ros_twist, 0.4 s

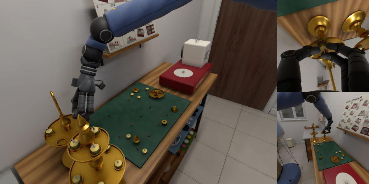R 878 -33 961, -2 56 -83, -93 29 22, 7, tips 0 -18 158, 15 18 160, -15 5 159. Base. Camera 421 186 1373, 47 -67 -57, -84 -55 -5

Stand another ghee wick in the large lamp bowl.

twist: {linear: {x: 0.000, y: 0.000, z: 0.000}, angular: {x: 0.00, y: 0.00, z: 0.00}}
gripper: {position: 0.006}
thumb: {thumb_x: 0.000, thumb_y: -0.007, thumb_z: 0.004}
index: {index_x: 0.000, index_y: 0.011, index_z: 0.005}
middle: {middle_x: 0.000, middle_y: 0.000, middle_z: 0.000}
cmd_vel: {linear: {x: 0.000, y: 0.000}, angular: {z: 0.000}}
